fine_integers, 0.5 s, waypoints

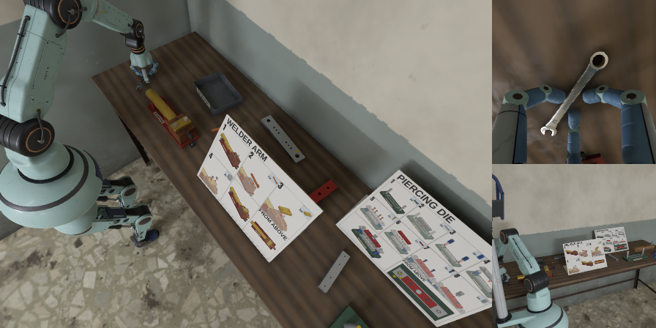R 442 295 2, -1 0 -100, 64 -77 -1, 30, tips 0 -23 133, 20 11 133, -20 12 133. Base. Camera 213 -737 930, 32 36 -88, 81 -59 6
44180,29470,243,-29512,-10610,151,3024,0,-2308,13276,1992,1143,13278,-2022,1160,13302,0,0,0

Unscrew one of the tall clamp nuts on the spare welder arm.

44153,29433,3473,-29495,-10659,197,2988,0,-2373,13351,2004,1112,13191,-2035,1108,13215,-11,28,0
